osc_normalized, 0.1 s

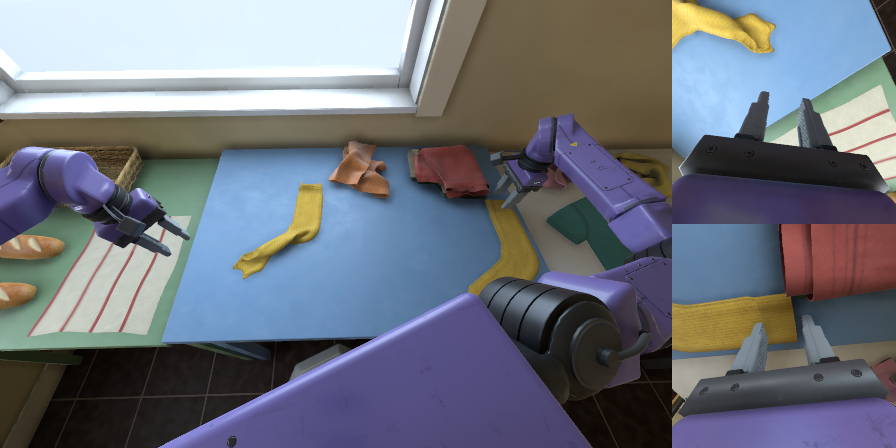R 331 -660 865, -5 2 -100, 93 -36 -5, 46. L 490 185 963, -10 -25 -96, -34 92 -20, 39. Base. Head -24 57. Camera 114 -28 1434, 49 -22 -84, -41 -91 0

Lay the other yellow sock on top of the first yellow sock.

[-0.003, 0.003, -0.025, 0.000, 0.000, 0.000, 0.02, 0.000, 0.000, 0.000, 0.000, 0.000, 0.000, 0.18, 0.000, 0.000, 0.000, 0.000, 0.000]
